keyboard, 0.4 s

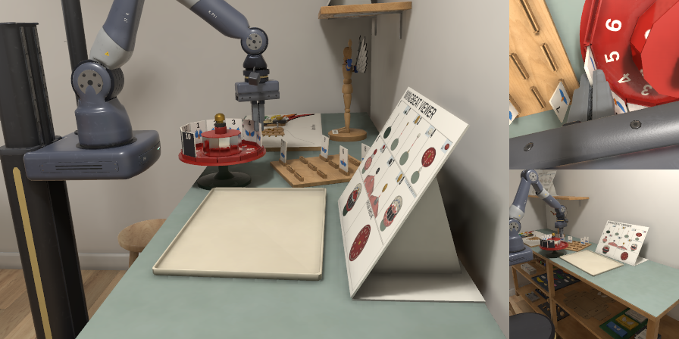R -1 252 1287, 0 100 0, -97 0 -23, 2. Base. Camera 398, -1 28 96, 100 5 0

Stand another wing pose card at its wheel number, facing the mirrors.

> a4 w14 q7 z15
